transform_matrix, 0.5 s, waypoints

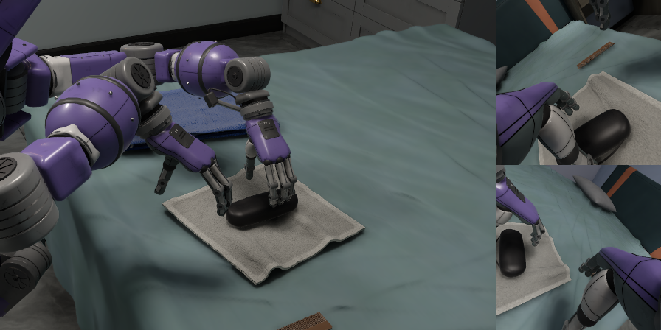R 589 79 155, 0 0 -100, 100 0 0, 96, tips 15 -12 123, 21 106 124, 4 106 125, -13 107 122. L 673 257 75, -1 0 -100, -71 70 1, 85, tips 15 3 124, 21 -97 125, 4 -97 125, -12 -97 122. Camera 875 -737 767, -19 82 -54, 97 26 5
right matrix: 0.001 1.000 0.000 0.589 1.000 -0.001 0.000 0.079 0.000 0.000 -1.000 0.155; gripper: 0.096; thumb: 0.015 -0.012 0.123; index: 0.021 0.106 0.124; middle: 0.004 0.106 0.125; ring: -0.013 0.107 0.122
left matrix: -0.704 -0.710 -0.007 0.673 -0.710 0.704 0.002 0.257 0.003 0.006 -1.000 0.075; gripper: 0.085; thumb: 0.015 0.003 0.124; index: 0.021 -0.097 0.125; middle: 0.004 -0.097 0.125; ring: -0.012 -0.097 0.122

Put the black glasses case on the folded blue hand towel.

right matrix: 0.001 1.000 0.000 0.589 1.000 -0.001 0.000 0.078 0.000 0.000 -1.000 0.155
left matrix: -0.699 -0.715 -0.004 0.673 -0.715 0.699 0.000 0.257 0.002 0.003 -1.000 0.026; middle: 0.004 -0.096 0.125; ring: -0.012 -0.098 0.122
